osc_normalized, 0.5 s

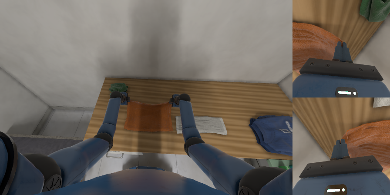R 657 -178 929, 46 19 -87, -89 5 -46, 3. L 657 185 928, 46 -19 -87, 89 5 45, 4. Base. Head 3 54. Camera 103 4 1758, 58 3 -81, 5 -100 0

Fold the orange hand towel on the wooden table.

[-0.056, 0.008, 0.027, -0.020, 0.005, -0.015, 0.97, -0.056, 0.008, 0.028, 0.021, 0.008, -0.001, 0.87, 0.000, 0.000, 0.000, 0.000, 0.000]
